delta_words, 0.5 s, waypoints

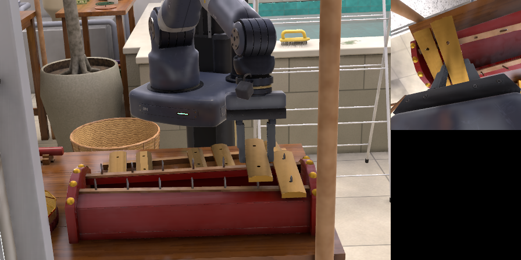R 95 456 1122, -1 99 -16, -100 0 1, 43. Base. Camera 585, -2 34 94, 100 5 0

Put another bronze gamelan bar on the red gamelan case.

R left 1 down 1 away 1 tipaway 0 close 20 B500500500
